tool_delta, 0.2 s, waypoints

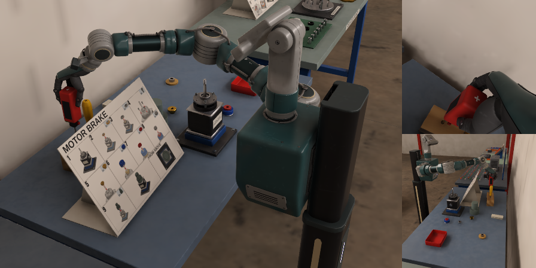R -416 801 1338, -9 99 -10, -92 -5 38, 35, tips 16 20 124, 24 70 125, 7 70 125, -10 43 56, -22 42 51. Base. Camera 1803, -1 57 82, 100 2 0

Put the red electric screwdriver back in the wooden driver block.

R500499504500500500485t506545481i497478492m499479492r500500500l501500500 B500500500
